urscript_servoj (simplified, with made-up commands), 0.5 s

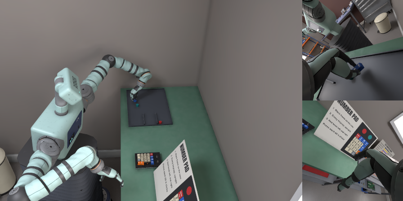R joints 75 103 -39 135 -120 90 -147, 420 -281 224, 0 0 -100, 100 0 0, 81, tips 13 -10 103, 18 89 104, 3 90 105. L joints 99 104 -125 79 -75 111 -2, 308 545 40, -3 -3 -100, 52 85 -4, 5, tips 13 -25 105, 13 -49 106, 6 -37 53. Torso joints 201. Camera 723 -985 1331, -14 76 -63, 98 21 3
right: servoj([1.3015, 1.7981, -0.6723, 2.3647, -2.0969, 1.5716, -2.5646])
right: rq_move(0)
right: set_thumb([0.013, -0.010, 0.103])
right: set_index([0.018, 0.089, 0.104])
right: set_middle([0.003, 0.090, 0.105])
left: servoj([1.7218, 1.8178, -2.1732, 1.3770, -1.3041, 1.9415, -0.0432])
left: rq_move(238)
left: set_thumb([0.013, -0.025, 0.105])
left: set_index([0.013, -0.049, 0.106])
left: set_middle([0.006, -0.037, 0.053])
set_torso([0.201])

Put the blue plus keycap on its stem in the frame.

left: servoj([1.7605, 1.8206, -2.0415, 1.7387, -1.1629, 1.5391, 0.6324])
left: rq_move(255)
left: set_thumb([0.014, -0.034, 0.102])
left: set_index([0.015, -0.040, 0.103])
